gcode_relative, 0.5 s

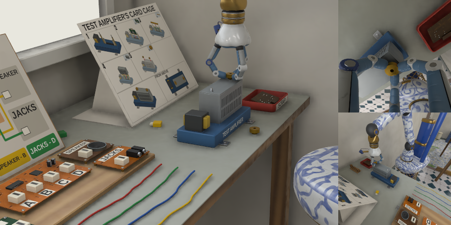R 487 11 111, 0 -1 -100, -79 -62 0, 18, tips 0 -22 132, 11 8 131, -13 8 132. Camera -461 1105 503, 70 -64 -32, -68 -73 -2

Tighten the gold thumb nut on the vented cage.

G91 G1 X2.3 Y1.9 Z0.6 A0.1 B-0.1 C8.2 S22.1
M100 (thumb) 0.0 -10.7 4.7
M100 (index) 8.2 5.8 5.5
M100 (middle) -8.7 8.7 5.9
